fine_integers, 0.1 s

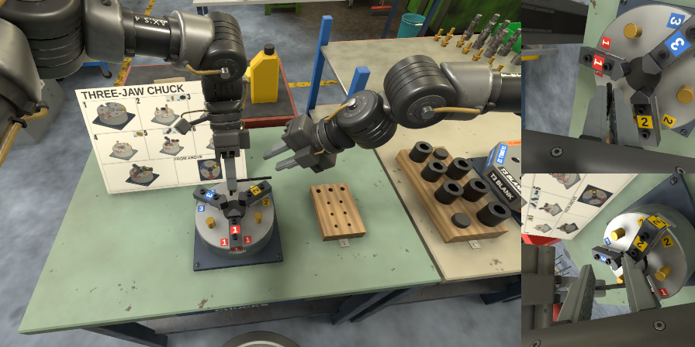R 495 -34 227, 21 68 -71, -20 -68 -71, 30. L 455 60 198, -52 -5 -85, 84 9 -53, 5. Base. Camera 126 -1 647, 62 0 -78, -1 -100 0
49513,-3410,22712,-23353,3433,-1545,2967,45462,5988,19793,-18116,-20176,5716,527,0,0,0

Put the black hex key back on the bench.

49548,-3255,22546,-23354,3419,-1548,2967,45477,5135,20327,-14172,-23166,7547,0,0,0,0
